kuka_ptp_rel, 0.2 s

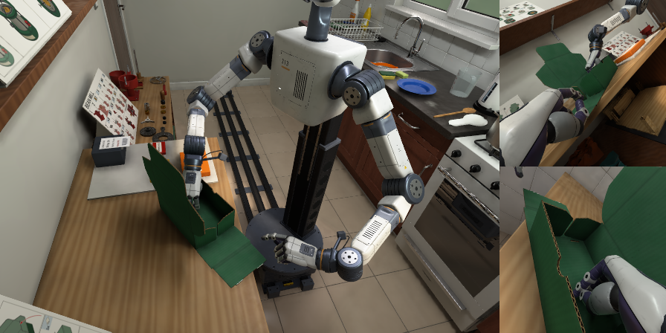R joints 42 27 -65 93 41 -49 11, 549 -8 866, 7 7 -100, 68 73 10, 0, tips 14 53 118, 23 45 124, 3 50 124, -12 51 122, -28 53 109. L joints -8 42 1 84 121 -63 -95, 451 308 864, 31 -53 -79, -38 69 -62, 0, tips 33 -78 94, 29 -110 121, 5 -40 64, -10 -37 59, -22 -38 54. Torso joints 781. Base. Camera 886 635 1654, -52 -57 -64, -77 64 5

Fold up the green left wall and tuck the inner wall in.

R: PTP_REL {A1 -0.04, A2 0.04, A3 0.01, A4 0.25, A5 -0.18, A6 -0.13, A7 0.17}
R: SET_thumb({thumb_x -1.5, thumb_y -11.5, thumb_z 4.0})
R: SET_index({index_x 2.1, index_y 6.6, index_z 3.3})
R: SET_middle({middle_x -0.2, middle_y 2.3, middle_z 1.2})
L: PTP_REL {A1 -1.06, A2 -3.04, A3 1.63, A4 -3.83, A5 1.54, A6 -1.36, A7 -4.65}
